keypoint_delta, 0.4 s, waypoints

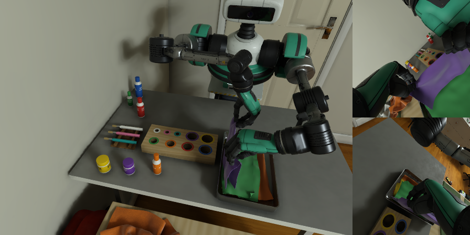R 220 479 605, -33 94 9, 91 35 -24, 0, tips 16 45 122, 22 57 125, 4 55 124, -13 51 121, -28 53 109. L 175 479 433, -33 94 9, 85 34 -41, 0, tips 16 -42 123, 21 -55 126, 4 -54 125, -13 -49 122, -28 -51 109. Base. Camera 630, 1 61 79, 100 -1 0

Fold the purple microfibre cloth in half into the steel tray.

R516529497499500500499500500t502512495i499489496m500497499r500501500l500500500 L515530496t502484493i499512495m501504498r500499500l500500500 B500500500
